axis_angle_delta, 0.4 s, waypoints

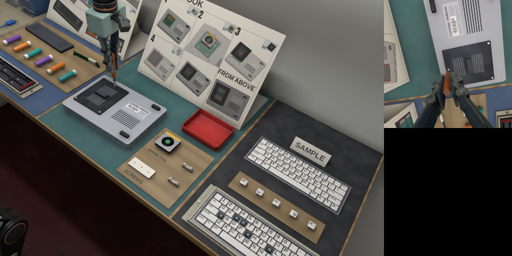R 577 44 110, 0 -2 -100, -99 -10 0, 11. Base. Camera 21 -596 739, 59 35 -73, 59 -80 9

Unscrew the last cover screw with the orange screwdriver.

position: -0.2 -0.2 -0.4; rotation: 0.01 0.01 1.00 55.6; gripper: 0.6
base: 0.0 0.0 0.0
